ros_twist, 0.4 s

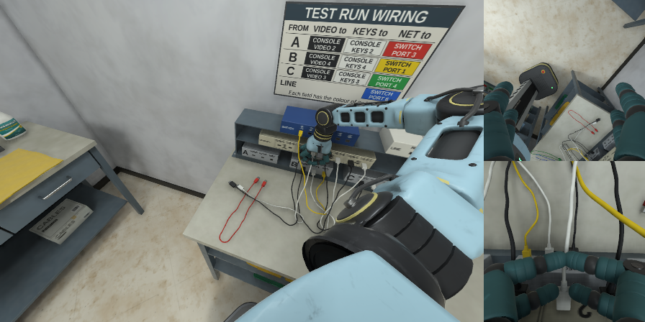R 337 -585 133, 1 -3 -100, 83 56 0, 0, tips 19 -4 110, 19 7 110, -19 12 108, -19 -13 108. L 498 280 574, 0 -1 -100, 91 -43 0, 112, tips 19 66 131, 19 -66 131, -19 -66 131, -19 66 131. Base. Head -38 45. Camera 114 -48 647, 56 -44 -71, -62 -79 0

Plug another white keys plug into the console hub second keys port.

right_twist: {linear: {x: -0.001, y: 0.000, z: 0.002}, angular: {x: 0.00, y: 0.00, z: 0.00}}
right_gripper: {position: 0.000}
right_thumb: {thumb_x: 0.000, thumb_y: 0.000, thumb_z: 0.000}
right_index: {index_x: 0.000, index_y: 0.000, index_z: 0.000}
right_middle: {middle_x: 0.000, middle_y: 0.000, middle_z: 0.000}
right_ring: {ring_x: 0.000, ring_y: 0.000, ring_z: 0.000}
left_twist: {linear: {x: -0.001, y: 0.003, z: -0.001}, angular: {x: 0.00, y: 0.00, z: 0.00}}
left_gripper: {position: 0.112}
left_thumb: {thumb_x: 0.000, thumb_y: 0.000, thumb_z: 0.000}
left_index: {index_x: 0.000, index_y: 0.000, index_z: 0.000}
left_middle: {middle_x: 0.000, middle_y: 0.000, middle_z: 0.000}
left_ring: {ring_x: 0.000, ring_y: 0.000, ring_z: 0.000}
cmd_vel: {linear: {x: 0.000, y: 0.000}, angular: {z: 0.000}}
head: {pan: 0.00, tilt: 0.00}
